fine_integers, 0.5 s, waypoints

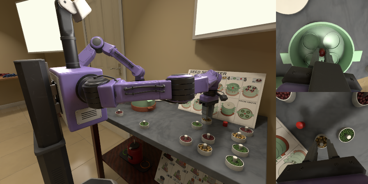R 609 -404 47, 0 0 -100, -98 21 0, 32. L 497 17 64, 13 -6 -99, -42 -91 0, 21. Base. Camera -106 -715 396, 58 76 -28, 79 -61 -4
60928,-40436,4652,19773,-24394,36,3200,49674,1714,6351,30290,-6660,2159,2075,0,0,0

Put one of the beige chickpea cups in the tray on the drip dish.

61029,-40441,3685,19766,-24389,29,3200,49688,1697,5123,30299,-6676,2076,18,0,0,-4
